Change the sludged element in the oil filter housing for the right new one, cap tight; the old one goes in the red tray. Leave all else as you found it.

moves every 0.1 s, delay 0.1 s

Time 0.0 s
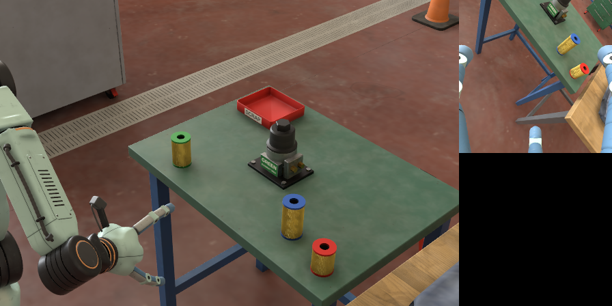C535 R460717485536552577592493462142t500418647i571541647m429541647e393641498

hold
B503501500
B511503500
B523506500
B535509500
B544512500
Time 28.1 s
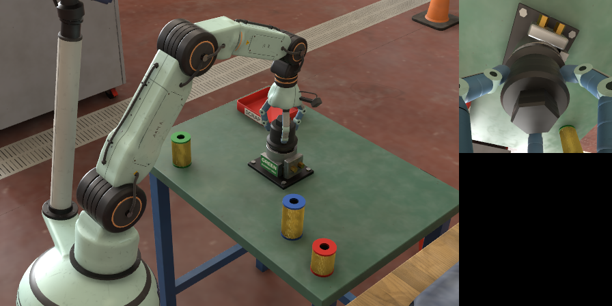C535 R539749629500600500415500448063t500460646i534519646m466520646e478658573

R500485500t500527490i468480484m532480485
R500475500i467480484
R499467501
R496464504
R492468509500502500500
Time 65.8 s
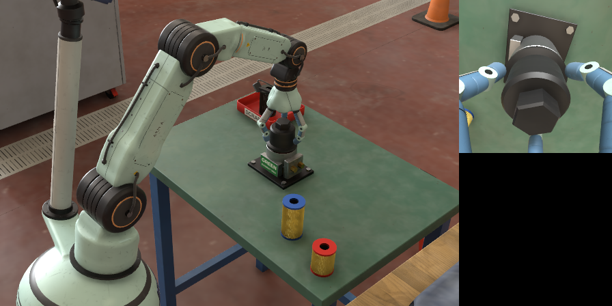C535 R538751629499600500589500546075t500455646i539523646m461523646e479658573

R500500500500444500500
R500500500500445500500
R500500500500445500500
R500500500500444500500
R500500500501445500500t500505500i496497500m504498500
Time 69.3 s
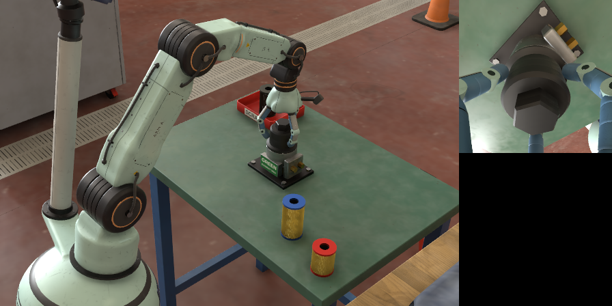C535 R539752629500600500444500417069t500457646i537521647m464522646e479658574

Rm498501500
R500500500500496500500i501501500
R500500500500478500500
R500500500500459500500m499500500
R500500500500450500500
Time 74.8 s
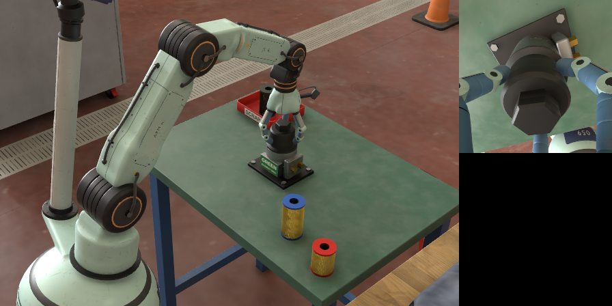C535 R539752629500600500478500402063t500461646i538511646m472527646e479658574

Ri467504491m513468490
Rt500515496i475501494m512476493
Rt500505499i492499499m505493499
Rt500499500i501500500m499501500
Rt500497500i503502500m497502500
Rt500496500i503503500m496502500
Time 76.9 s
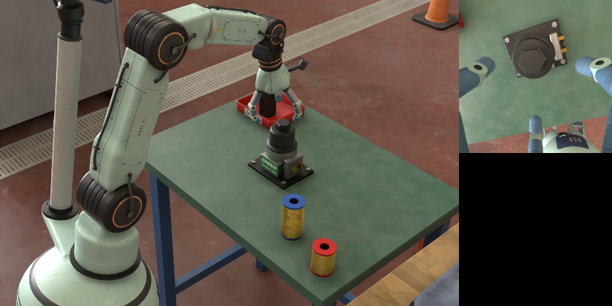C535 R533730625518598512490514402099t500442646i550529646m450529647e462646558

R486495487507491488500
R487495488507492488500
R488495489507492488500
R490496490506493491500
R493497493504495494500
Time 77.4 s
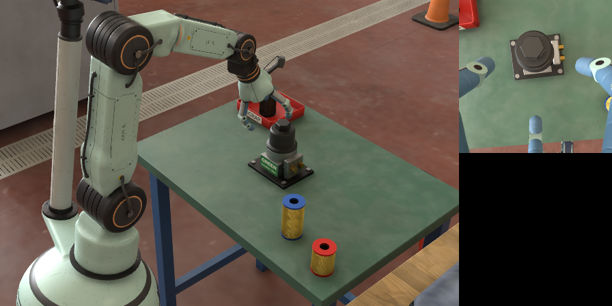C535 R527727619535589528509527404099t500442646i550529646m450529647e446640542

R497498497502498497500
R499499499
hold
hold
hold
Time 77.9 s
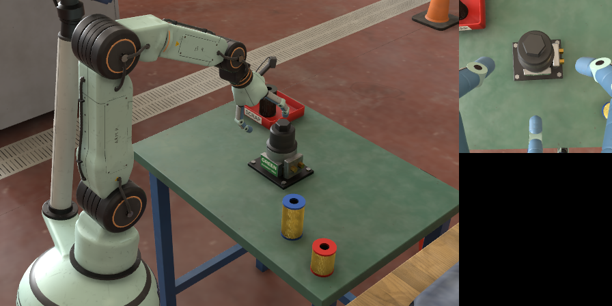C535 R524726617540585535517531406099t500442646i550529646m450529647e442640538

hold
hold
hold
hold
hold
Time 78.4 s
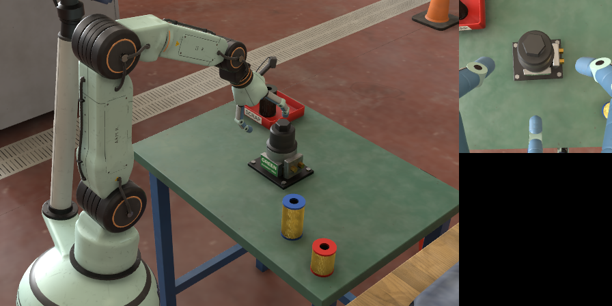C535 R524726617540585535517531406099t500442646i550529646m450529647e442640538

done
